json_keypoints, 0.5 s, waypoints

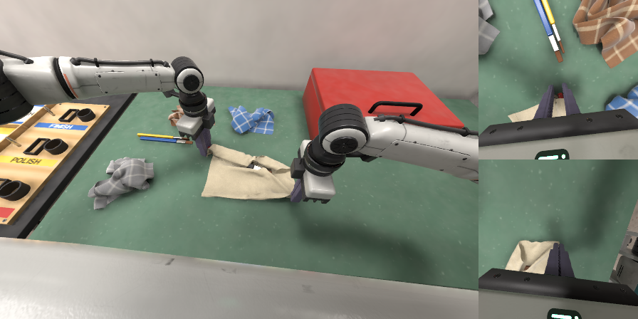R 347 -132 824, 0 0 -100, -100 2 0, 2. L 497 159 815, 0 0 -100, 97 -26 0, 22. Base. Head 6 54. Camera 142 7 1268, 58 6 -81, 10 -99 0
{"right": {"points": [346.9, -131.4, 944.5, 358.0, -131.9, 824.5, 335.9, -131.5, 824.5]}, "left": {"points": [497.2, 159.7, 934.8, 517.2, 153.8, 814.8, 476.8, 164.5, 814.9]}, "base": [0.0, 0.0, 0.000], "head": [0.101, 0.949]}

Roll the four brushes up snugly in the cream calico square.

{"right": {"points": [347.2, -131.7, 945.0, 357.1, -132.2, 825.0, 337.1, -131.8, 825.0]}, "left": {"points": [493.9, 146.7, 935.4, 513.9, 141.5, 815.3, 473.5, 152.3, 815.4]}, "base": [0.0, -0.1, 0.000]}
